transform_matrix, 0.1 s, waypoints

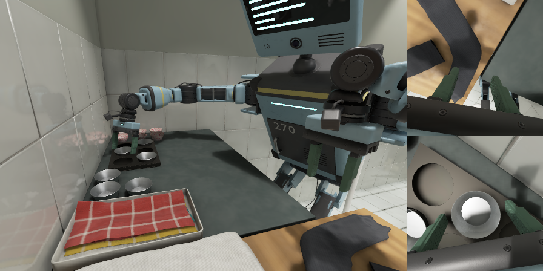R 651 -463 37, 23 12 -97, 48 -88 1, 99. L 421 237 163, 0 0 -100, -10 -100 0, 55. Base. Camera 836 367 357, -57 -77 -30, -81 59 3
right matrix: 0.847 0.477 0.233 0.651 0.462 -0.879 0.118 -0.463 0.261 0.007 -0.965 0.037; gripper: 0.099
left matrix: 0.995 -0.097 0.005 0.421 -0.097 -0.995 0.003 0.237 0.004 -0.003 -1.000 0.163; gripper: 0.055
base: 0.000 0.000 0.000

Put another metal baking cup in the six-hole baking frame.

right matrix: 0.851 0.469 0.234 0.651 0.455 -0.883 0.116 -0.463 0.261 0.007 -0.965 0.047
left matrix: 0.995 -0.097 0.008 0.420 -0.097 -0.995 0.001 0.237 0.008 -0.002 -1.000 0.162
